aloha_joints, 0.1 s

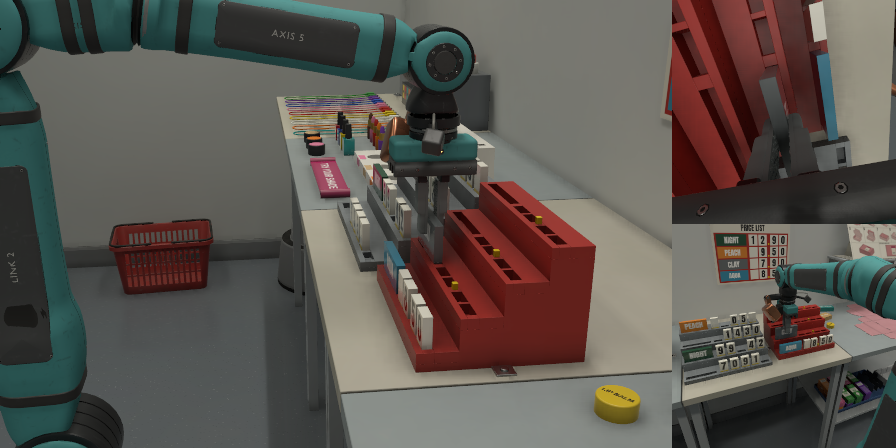R joints -20 -7 108 0 79 -88, 550 176 105, 0 0 -100, -95 -30 0, 11. Camera 624 -823 432, -19 93 -31, 98 20 -1
[-0.346, -0.126, 1.880, 0.000, 1.387, -1.531, 0.10]

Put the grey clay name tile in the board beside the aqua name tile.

[-0.346, -0.123, 1.900, 0.000, 1.363, -1.530, 0.00]
